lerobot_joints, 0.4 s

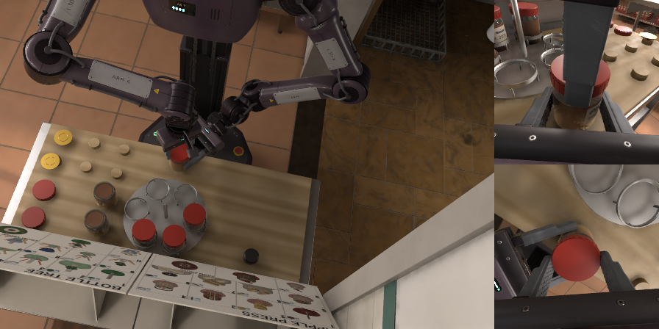R joints 80 11 -108 105 -73 -15 142, 328 5 974, 0 0 -100, 65 -76 0, 59. L joints 16 44 -101 105 48 -7 -149, 328 11 928, 72 -61 -34, -64 -77 0, 57. Torso joints 901. Base. Camera 948 139 2227, -44 4 -90, -16 98 13
{"right_j1.pos": 79.9, "right_j2.pos": 11.4, "right_j3.pos": -108.5, "right_j4.pos": 105.2, "right_j5.pos": -72.7, "right_j6.pos": -15.0, "right_j7.pos": 142.4, "right_grip.pos": 53, "left_j1.pos": 16.2, "left_j2.pos": 44.3, "left_j3.pos": -100.8, "left_j4.pos": 104.6, "left_j5.pos": 47.9, "left_j6.pos": -7.2, "left_j7.pos": -149.2, "left_grip.pos": 52, "t1.pos": 900.8, "forward.pos": 0.0, "left.pos": 0.0, "turn_left.pos": 0.0}

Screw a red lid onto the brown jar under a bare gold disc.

{"right_j1.pos": 79.6, "right_j2.pos": 11.3, "right_j3.pos": -108.8, "right_j4.pos": 104.9, "right_j5.pos": -72.4, "right_j6.pos": -15.3, "right_j7.pos": 142.3, "right_grip.pos": 67, "left_j1.pos": 16.2, "left_j2.pos": 44.4, "left_j3.pos": -100.8, "left_j4.pos": 104.8, "left_j5.pos": 48.0, "left_j6.pos": -7.3, "left_j7.pos": -149.4, "left_grip.pos": 40, "t1.pos": 900.7, "forward.pos": 0.0, "left.pos": 0.0, "turn_left.pos": 0.0}
